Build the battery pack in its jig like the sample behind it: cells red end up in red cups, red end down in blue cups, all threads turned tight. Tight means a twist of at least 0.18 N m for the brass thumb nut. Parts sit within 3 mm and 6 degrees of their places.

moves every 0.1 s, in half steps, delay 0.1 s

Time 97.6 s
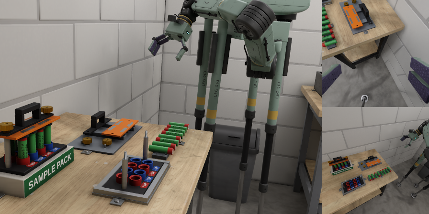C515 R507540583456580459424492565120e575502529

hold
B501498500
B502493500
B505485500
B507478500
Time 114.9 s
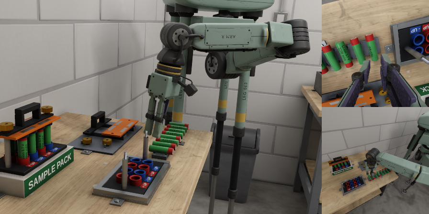C515 R504575468484599495448487415020e598514504

R530498494457598511500
R530498494457600513500
R530498492457602513500e578580532
R530498492457602511500e568592530
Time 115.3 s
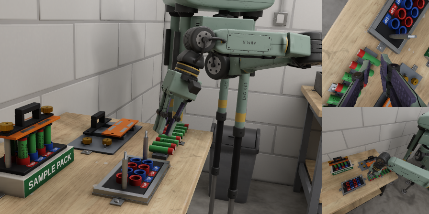C515 R510574466467593482410463477020e615523510

R528498492457598511500e550588527
R528498492457598511500
R528500492459598510500
R525500491459598510500
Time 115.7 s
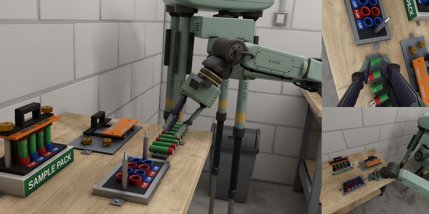C515 R516574465446583486426462555020e627542516

R525500491457598513500
R524500493459596512500
R514508495463582510500
R502516498470564506500
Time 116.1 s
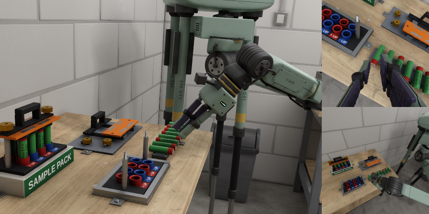C515 R522573463435576505488483598020e626557516

R494518500480544503500
R488520503490526503500
R488516503494512500500
R492510500
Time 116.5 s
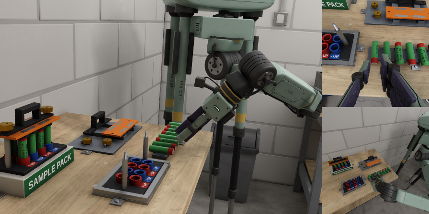C515 R521577463436575516523498597020e621561513

R496504500
R498502500
hold
hold
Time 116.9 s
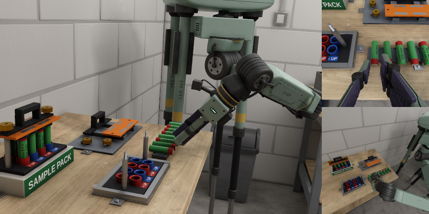C515 R520579463436575517525500597020e620562513

R498502500
R496504498
R488512501
R480522503
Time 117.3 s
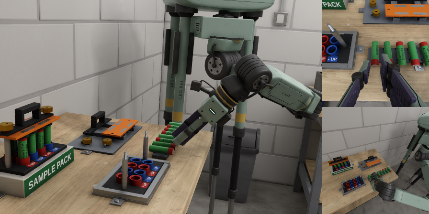C515 R519579463436575516525500597020e620562512

R476528505
R478528505
R484520505
R490512505
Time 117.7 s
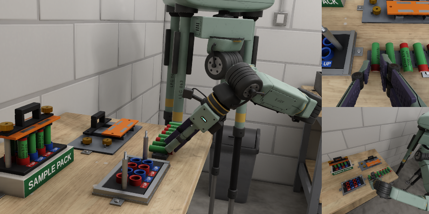C515 R515585464437575516525500597020e618565512

R494504502
hold
R500500500
hold
R500500500500500500492
hold
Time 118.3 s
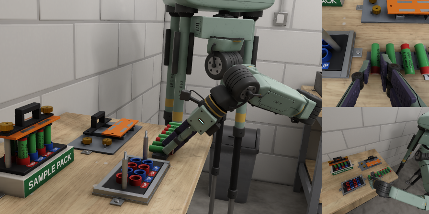C515 R514586464436575516525500597020e618565511

hold
hold
hold
R500500500500500500492
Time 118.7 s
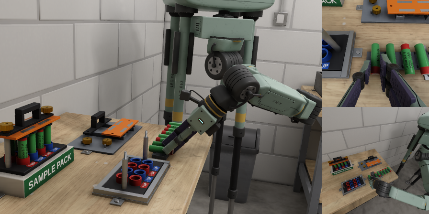C515 R514586464437576516525500597018e618565511

R500498500
R500490500
R500476500
R500446500
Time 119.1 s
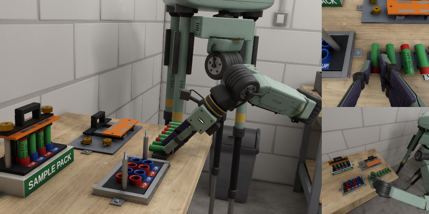C515 R514585464437576516525500597017e618565511

R502416500
R502396500
R500396498
R498402498500502500500
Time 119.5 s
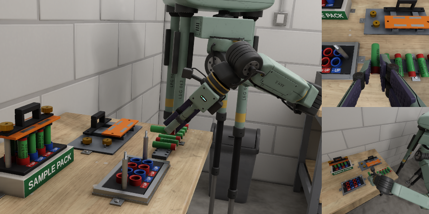C515 R514569464437576516525500597017e617556509

R498420494498504496500
R491452480487510487500
R482482463474516473500
R468502440459526454500
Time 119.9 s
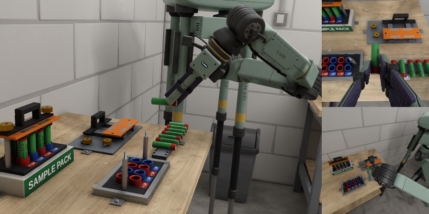C515 R513552462441579516528502596017e612543505

R461512420446536439500
R455518410436542430500
R453520409432544426500
R453524409429544424500
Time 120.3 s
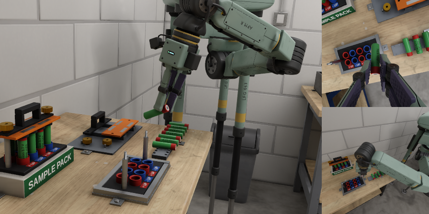C515 R505554447480598493556517581017e589523498

R455532412432544426500
R461544422438540433500
R466556434447536443500
R477556457464526462500
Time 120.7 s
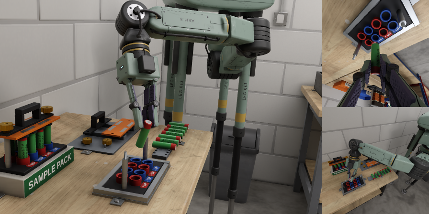C515 R496561428522582447586510551017e565514497

R487550477479516477500
R495536490
R500520496498502498500
R500510500
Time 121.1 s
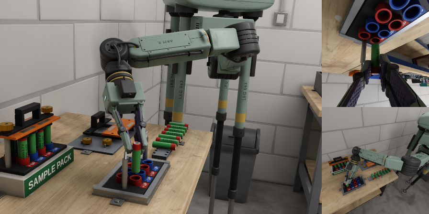C515 R492570422529566431592500538017e559518496

hold
R500500500
hold
R500500500
R500504500500500498500
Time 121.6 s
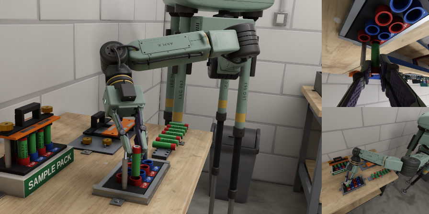C515 R492572422528566431592500538017e559518496

R500508500
R500510500
R500510500
R500508500
